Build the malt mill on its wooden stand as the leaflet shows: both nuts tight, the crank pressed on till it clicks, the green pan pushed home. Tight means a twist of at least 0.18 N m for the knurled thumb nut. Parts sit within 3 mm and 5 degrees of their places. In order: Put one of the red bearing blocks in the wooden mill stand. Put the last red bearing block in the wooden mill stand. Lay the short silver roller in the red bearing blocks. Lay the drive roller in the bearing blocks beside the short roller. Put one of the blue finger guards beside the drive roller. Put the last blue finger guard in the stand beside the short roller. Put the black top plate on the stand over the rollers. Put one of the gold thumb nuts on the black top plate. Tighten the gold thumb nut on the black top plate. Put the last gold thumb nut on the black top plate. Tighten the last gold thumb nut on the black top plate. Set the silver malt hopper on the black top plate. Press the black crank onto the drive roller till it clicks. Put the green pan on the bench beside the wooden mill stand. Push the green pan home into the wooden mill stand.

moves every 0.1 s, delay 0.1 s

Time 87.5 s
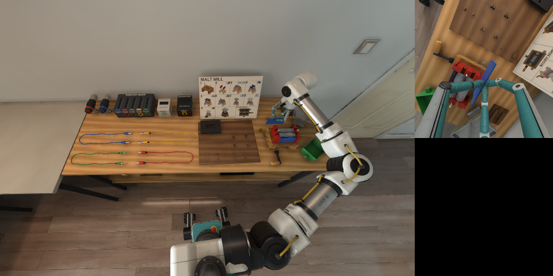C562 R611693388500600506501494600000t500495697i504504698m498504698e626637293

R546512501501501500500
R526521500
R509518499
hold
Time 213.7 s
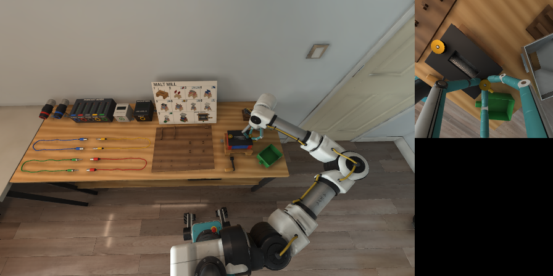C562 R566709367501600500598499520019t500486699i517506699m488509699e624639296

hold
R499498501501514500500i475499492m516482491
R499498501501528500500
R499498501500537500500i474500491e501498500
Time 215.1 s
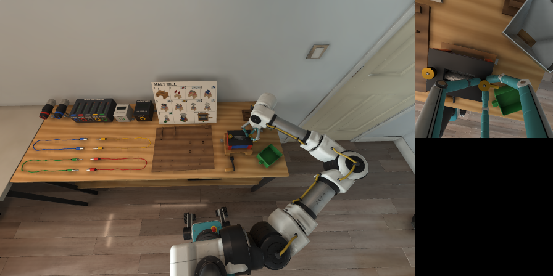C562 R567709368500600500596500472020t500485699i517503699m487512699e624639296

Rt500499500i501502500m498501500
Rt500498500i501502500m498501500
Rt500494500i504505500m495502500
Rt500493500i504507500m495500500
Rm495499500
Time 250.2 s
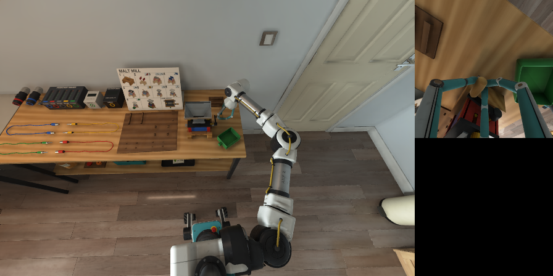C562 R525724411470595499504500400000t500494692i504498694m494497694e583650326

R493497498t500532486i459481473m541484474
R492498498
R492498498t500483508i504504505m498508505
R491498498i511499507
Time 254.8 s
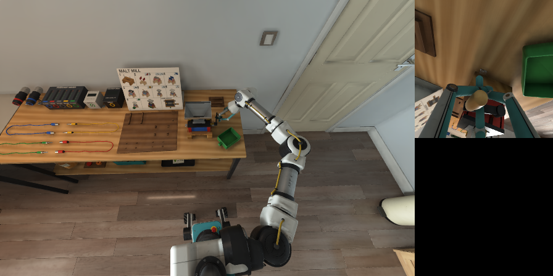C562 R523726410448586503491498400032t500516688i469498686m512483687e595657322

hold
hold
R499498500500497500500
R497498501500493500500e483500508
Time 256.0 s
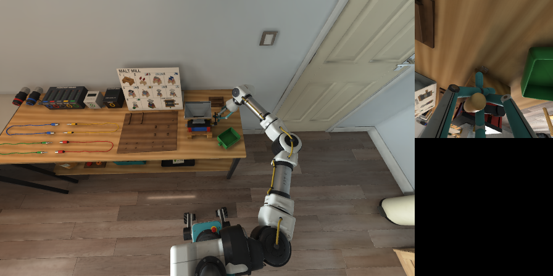C562 R520726410448585496504498400047t500521686i461495681m519478684e587657325

hold
Rt500513493
Rt500507497i500483494m519500491
R500498499t500501502i507487501m511504498
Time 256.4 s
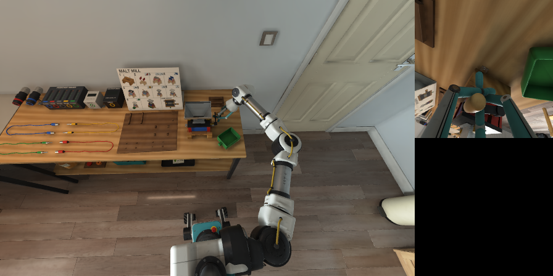C562 R520726410448585496505498400048t500522686i461494681m520478684e587657325

R500501499t500494505i515492507m503509503
R499506500t500491506i519494509m500511504
R498510501t500490506i520495509m499512504
R498514501t500489507i519495508m498512505
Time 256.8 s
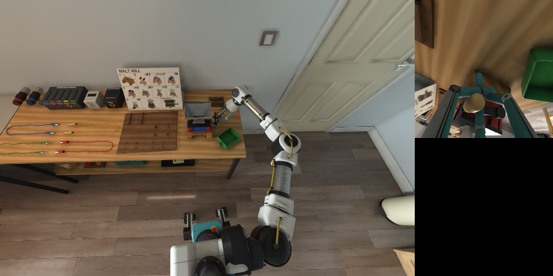C562 R519728410448585496505498400039t500519689i467497686m516479689e586659326

R498515499500500500500t500489506i519496508m498513505
R498516498t500488507i521497509m496515506
R499515496t500486507i523499510m493517507
R499514495t500487506i523499509e497506501
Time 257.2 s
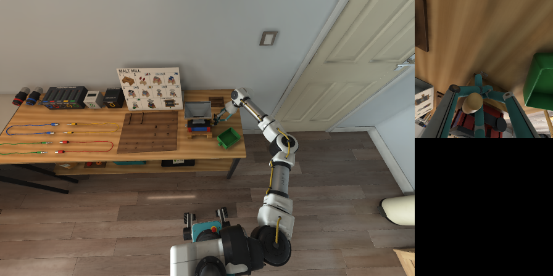C562 R519734410448585496505498400027t500513694i474498690m509482693e586662326

R500509496
R499504497t500492503i517498506m501513503
Rt500493503i516497506m502513502
Rt500494502i515496505m503512501
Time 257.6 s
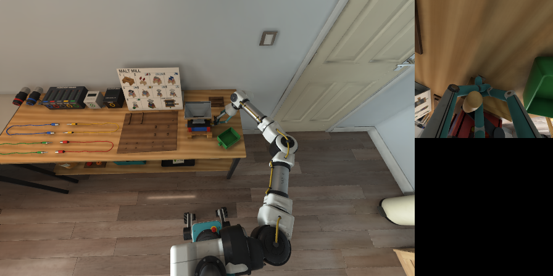C562 R519737410448585496505498400022t500511695i477499691m506483695e586662326

Ri514496505
Rt500495502i513496504m504511501
Rt500492503i517498506m500513503
hold
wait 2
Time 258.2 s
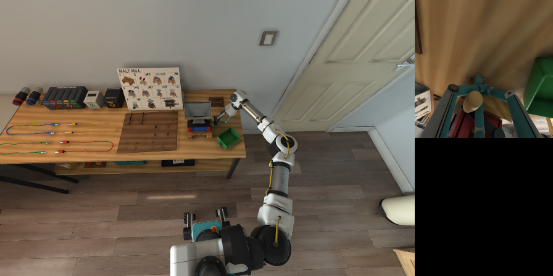C562 R519737410448585496505498400022t500511695i477499691m506483694e586662326

hold
hold
Rt500494502i514496505m503512501
R503497497t500493503i513502506m498507502
R508495496501501500500t500485504i521507507m490512504
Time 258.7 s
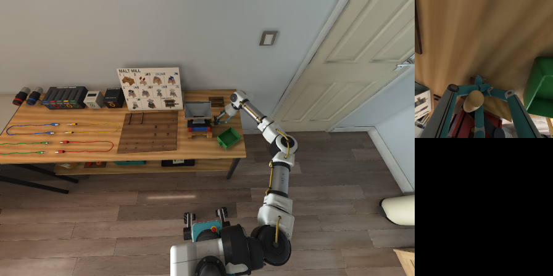C562 R519737410448585496505498400022t500511695i477499691m506483694e586662325

R512493495502501500500t500477505i530512508m481517505
R514492494503501500500t500477504i530512507m481517504
R511493495i524508505
R506495496t500492501i512499502m495509501
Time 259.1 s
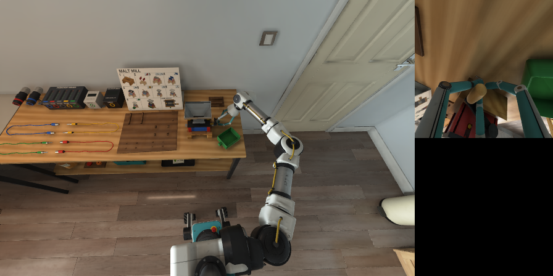C562 R524736409448585498504500400016t500486700i508512699m485501699e592662323

Rm500507500
Rm503507500
Rm503504500
hold
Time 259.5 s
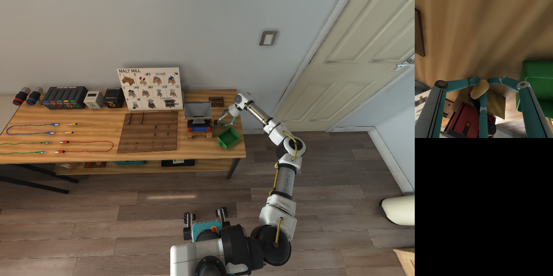C562 R524735408448585499504500400019t500484700i513508700m486509700e593662322

Rm501499500
hold
Rm500499500
hold
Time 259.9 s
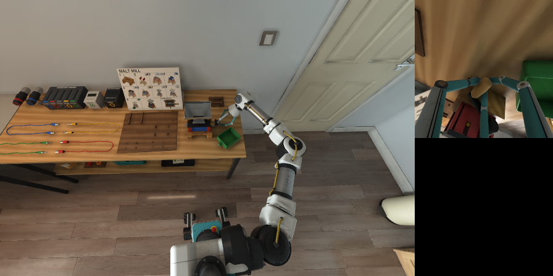C562 R524735408448585498503500400018t500484700i513508700m487508700e593662322

R499497499500500499500
R499496499500499498500
R498495499500497496500
R498495499500496494500
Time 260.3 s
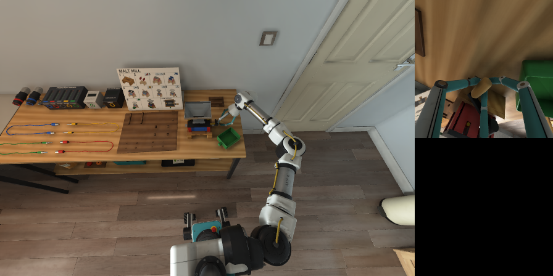C562 R524735409450586498505500400018t500484700i513508700m487508700e592661323

R498494500500495491500t500501500
R499494501501495489500
R498492502501494488500
R498492502501494488500
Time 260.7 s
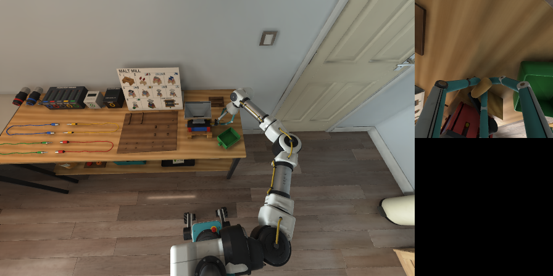C562 R525733409460592495511500401018t500484700i513508700m487508700e586658326

R497493501500494488500
R497493501500494489500e472491509
R496494501501495491500e477491507
R497495500501497493500
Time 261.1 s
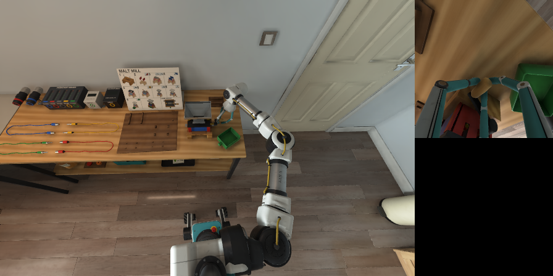C562 R525732410472596493518498402018t500485700i513508700m487508700e579654328

R496496499501498496500m500499499
Rt500501499
R497498498
Rm500499500
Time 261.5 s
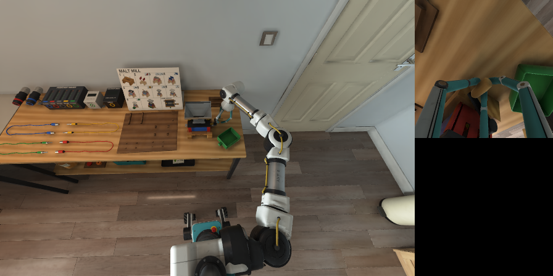C562 R524731410476597493519498402018t500485699i513508700m487508699e577653329

hold
hold
R500500498503500504500
R501502497507500509500
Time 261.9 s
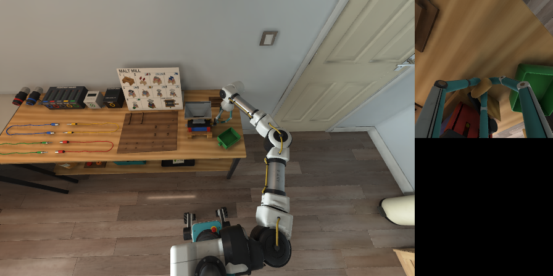C562 R524731410475597494519499402018t500485699i513508700m487508699e578653328

R502504496512500509500
R502506496515500507500t500500501m500499500
R500507496516500504500
R500507496515501501500
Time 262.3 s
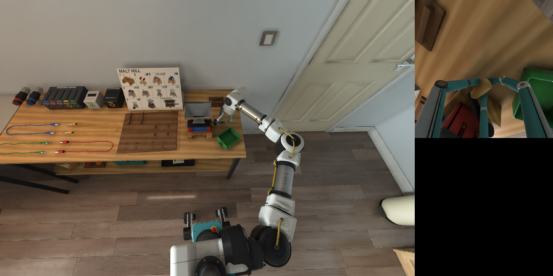C562 R524734410467594509519516403018t500485700i513508700m486508699e593656323

R501506495512503498500
R503505494509507496500
R504504493504510494500
R505501494501511493500m501500500e500493500
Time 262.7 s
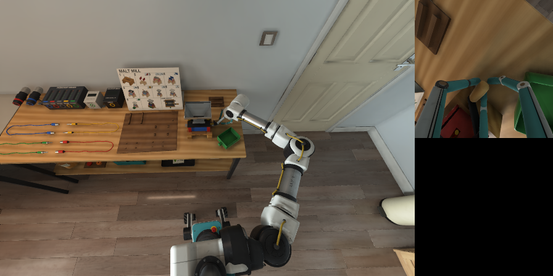C562 R525736410472593522513526404018t500485700i513508700m486508699e599656319

R504500496500509494500
hold
R500499498
hold
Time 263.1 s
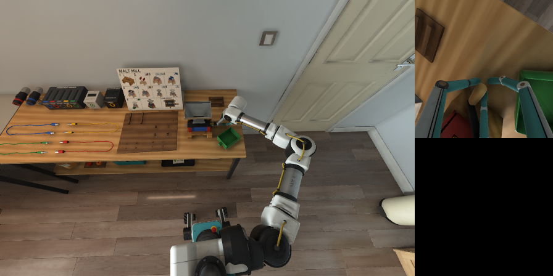C562 R527736409478595524507526404018t500485700i513508700m487508700e599654320

hold
R498499498499501500500
R497500498
R495500498500502499500m500499500
R494499498500501497500
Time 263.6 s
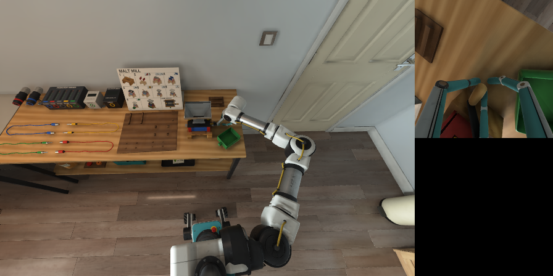C562 R527737409479595523506525403018t500485700i513508700m487508700e598654320

R493498498500501497500
R493497499500501497500
R492498499500501497500
R491498499500501496500m497498500
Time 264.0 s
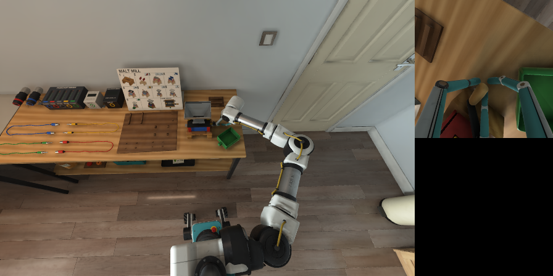C562 R525736409481595523506525403016t500485700i513508700m490509699e596654321

Rm495498500
Rm493497501
Rm491497501
Rm490497501
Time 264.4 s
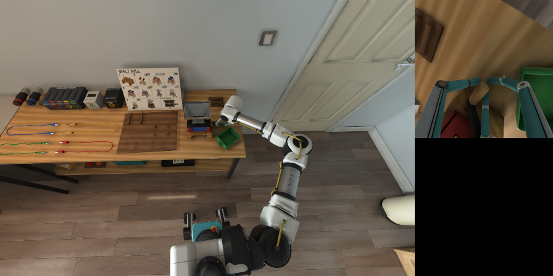C562 R524736409482596523507524403016t500485700i513508700m492509699e595654321

hold
Rm489496500
R491499498m488496500
R489498498501502496500m487496501
R487498498m487496501
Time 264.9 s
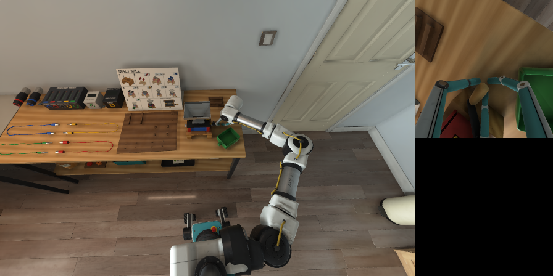C562 R524736409481596523507524403016t500485700i513508700m491508699e594654321

R486498498501503495500m486496501
R485498498500503495500m485496501
Rm484495501
Rm483495500
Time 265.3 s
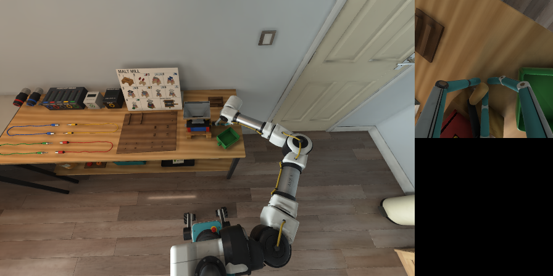C562 R523736409482596523507525403016t500485700i513508700m491509699e593653322

Rm482495500
Rm481495500
hold
R486498498m479495501
R489498498500503496500m478495501
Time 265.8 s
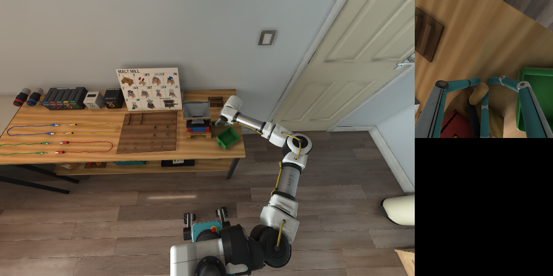C562 R522736409481596523507525403016t500485700i513508700m491508699e592654321

R492499498500502498500m478495501
R495499499500502499500m478495500
R498498500501501500500m480496500
R500497500501501500500m483497500
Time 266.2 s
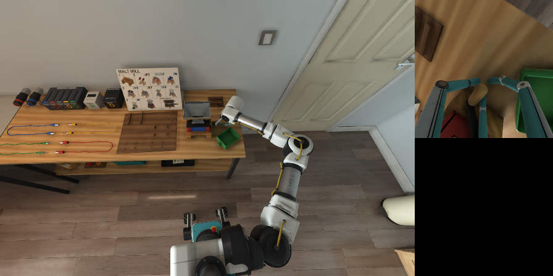C562 R524737408479595523508525403020t500485700i513508700m482506699e595654320

R501496499500500501500t500498500i502500500m485499500
R500494497495498502500m489499500
R499492495491495503500t500497500i503502500m491499500
R497491494488493505500t500497500
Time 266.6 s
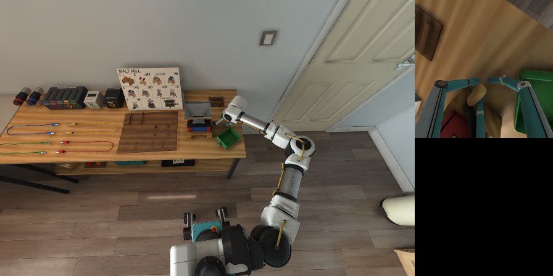C562 R526736408475595518510521403029t500483700i515508700m472505700e597655320

R495492493487493506500t500496500i503502500
R495492493488493506500i503502500m497501500
R494493493490494506500m499503500
R495494495493496504500m501504500
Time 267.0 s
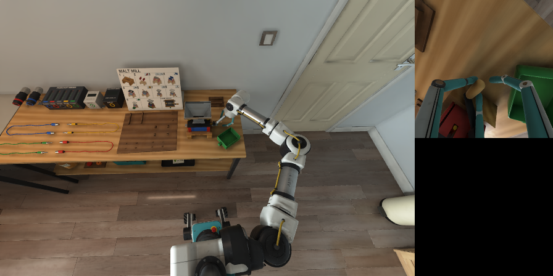C562 R525734405467594503517509402036t500477700i518511700m472505699e593656322

Rt500501499m502504500
R496496496t500503498m503504500
Rm507505500
Rt500509497i493495497m509501498
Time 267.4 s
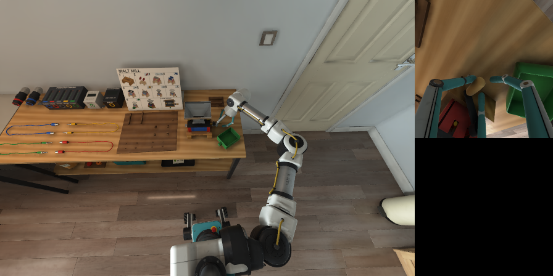C562 R525734404466594499518505402037t500474700i519511700m475510699e591656323

Rt500519495i481489493m519493494
R497494500500500499500t500517495i484491494m515492495
R498491504500502498500t500508498i498499499m504498499
R498489506500503497500t500500501i505501503m495502503e486493506
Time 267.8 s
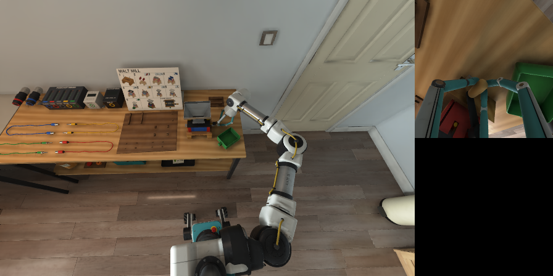C562 R524734405467594499517505402012t500482698i506505695m490507696e590656323

Rt500505499i497496500m502497500
Rt500513496i487492496m512492496
R499496498t500517494i484491493m516491494
Rt500519494i488493495m514491495
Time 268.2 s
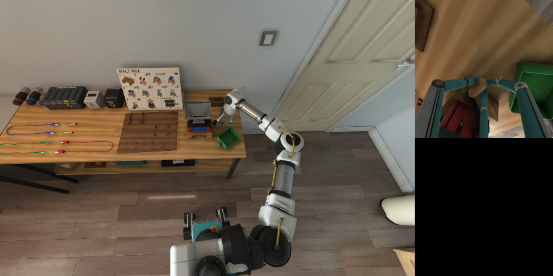C562 R525733407469595499515504401008t500482699i502502695m492507696e588654324

Rm510490496
R500496497i492494497
R501496497t500516495i490493495m511491495
R503496498
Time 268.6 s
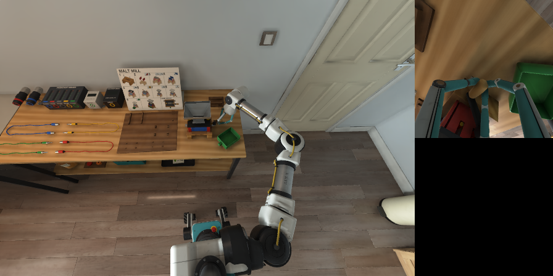C562 R525733407469595499515504401006t500484698i502502696m494507697e589654324

R504496498
R505496498
hold
Rt500514496
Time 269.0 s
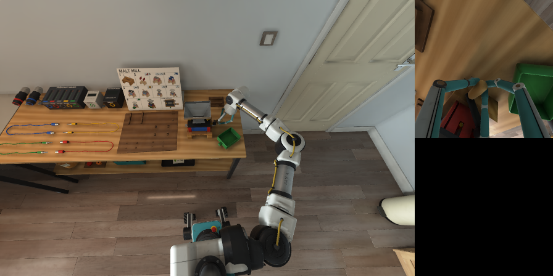C562 R526733407468595499516504401004t500485698i501501696m494506696e590654324

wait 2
R500497498
R497499498
Rt500516495i488494494m513491494
Rt500511497i491495496m509493496
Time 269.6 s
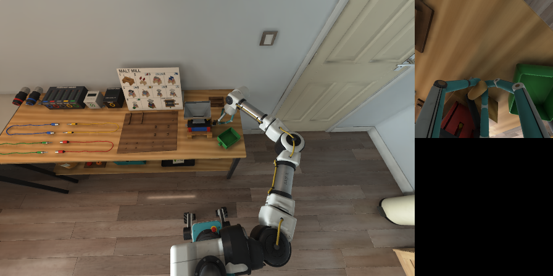C562 R526733407468595499516504401002t500486698i501500696m495506696e589655324

R499497498t500503499i497498499m503498499
R500496498t500499500i500499500m499500500
R502494498t500498500i501500500m499500500
R504492498t500501500i499499499
R507488499t500501499i500500499
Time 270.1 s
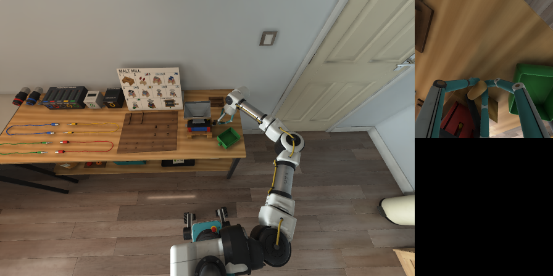C562 R526733407468595499516504401007t500483699i503501697m493507697e589655324

R510485499t500499499i502502499m497501500
R513480498t500492499i515510501m490505501
R515476496t500488499i522513502m485507502
R514473495t500490499i519511503m487506502
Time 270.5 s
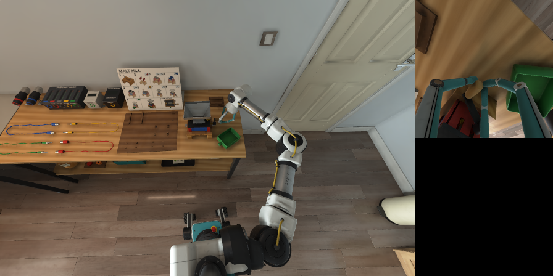C562 R529728407468595499516504401024t500472699i510506697m487509697e592652323

R512475496t500495500i509505502m492503502
R508482497t500500501m496501501e502491499
Rt500504501i500500501e499496501
Rt500507500
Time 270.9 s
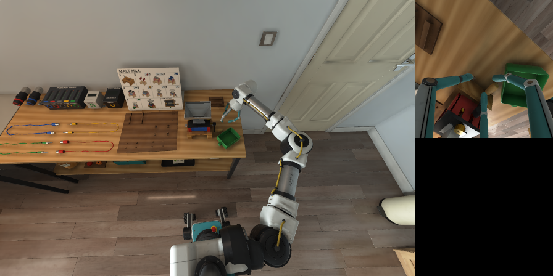C562 R533721407468595499516505401047t500466699i524514699m476514699e594649322

hold
hold
hold
R503495499498506498500t500496500i504502500m496503500
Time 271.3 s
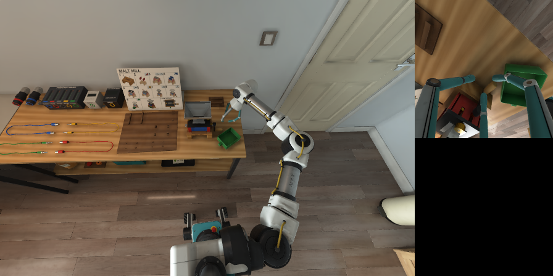C562 R533720406468595499516504401043t500471699i524514700m476514699e594649322

R508492500496513496500t500497500i503502500m497502500
R515491499494523494500t500492500i507504500m493504500
R521492497492531492500t500498500i502501500m498501500e501490498
R524493490491539491500t500494500i506504500m494503500e508488495
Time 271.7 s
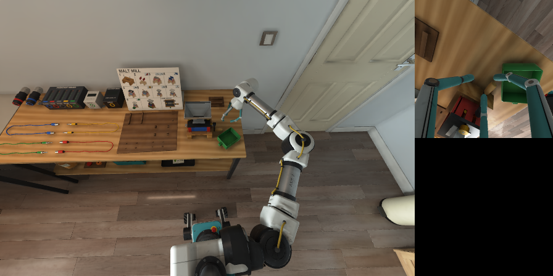C562 R537719406473596499498499400055t500466699i529517700m471517699e594647321

R522494482490545489500t500498500i502502500m498501500e512486491
R513496473491548489500t500492500i507504500m493504500e515487490
R502498467492549488500t500498500i502501500m498501500e512488491
R493500464494550489500t500493500i506503500m494504500e508486493
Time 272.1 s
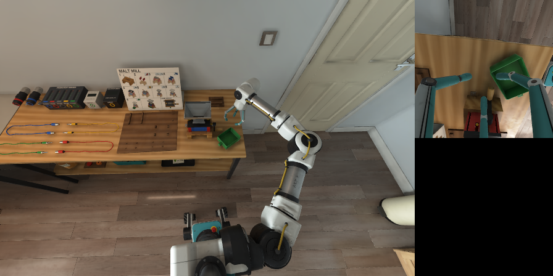C562 R544718401484599500448492415066t500460699i534520700m466520699e599641318

R487501464496550489500t500498500i502501500m498501500
R484502465497550491500t500492500i507504500m493504500
R482503466498550493500t500498500i502501500m498501500
R480504467498551496500t500493500i506504500m494504500e499492499
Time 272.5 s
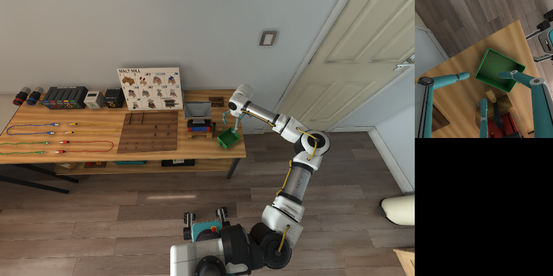C562 R541719390497600501409497459078t500454699i539523700m461523699e601638317

R480504468499551498500t500490500i509505500m491505500e500491498
R480505470499548499500t500485500i514508500m486508500
R482507474499542500500t500483500i515509500m485509500
R487512482499531500500t500483500i515509500m485509500
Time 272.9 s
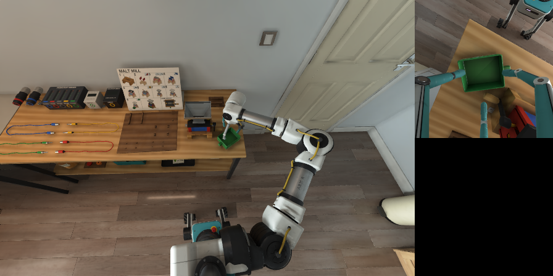C562 R535721379500600500401500516105t500441699i551529700m449529700e601634316

R492515489500520500500t500487500i511507500m489507500
R496513494500510500500t500493500
hold
Rm499500500
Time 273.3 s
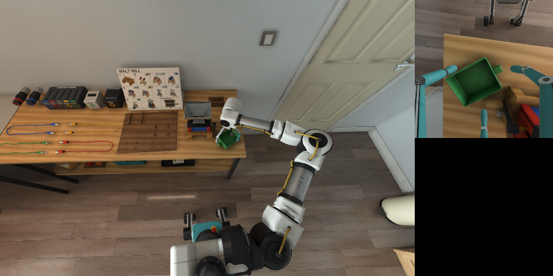C562 R532725375500600500408500538135t500426699i564537700m436537700e601636316

hold
hold
R500507500500501500500
R500516500
R500523500
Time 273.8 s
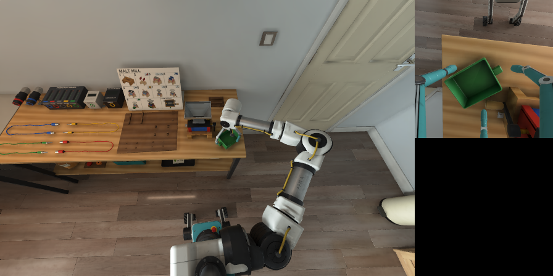C562 R533727375500600500408500539136t500425699i564537700m436537700e601637316

R499524500e497510504
R499522499
R499519499
R499513499
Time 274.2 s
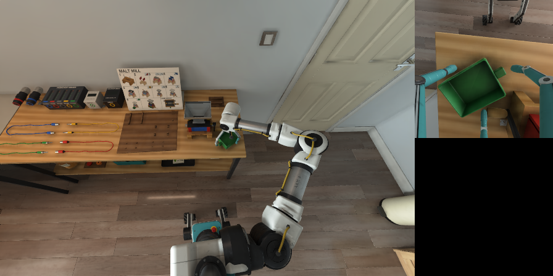C562 R533735376500600500408500539136t500425699i564537700m436537700e600640318

hold
hold
Rt500503500i499499500m502499500
Rt500505500i497498500m504498500
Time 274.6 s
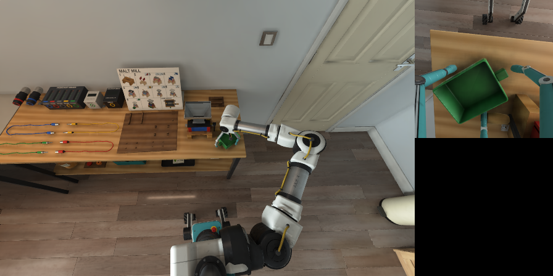C562 R533738376500600500408500539135t500426699i564537700m436537700e600641318

Rt500505500
Rt500505500i497498500m504498500
Rt500505500i497498500m504498500
Rt500505500m504498500
